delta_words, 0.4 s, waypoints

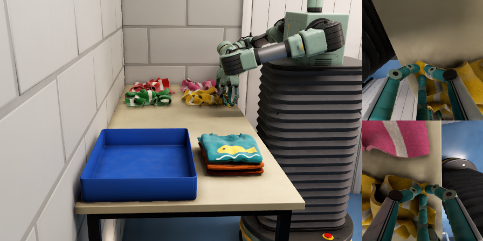R 232 488 1922, 0 100 0, 82 0 -58, 10, tips 0 -12 147, 12 6 147, -12 7 147. L 239 488 1761, -1 100 0, -94 -1 -33, 14, tips 0 13 148, 13 -8 148, -14 -9 147. Base. Camera 506, 0 31 95, 100 -1 0

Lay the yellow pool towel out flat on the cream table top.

R down 2 tipaway 0 close 10t500502499i498499499m506496499 L left 1 down 2 tipaway 0 open 8t500467478i461522466m536522468 B500500500
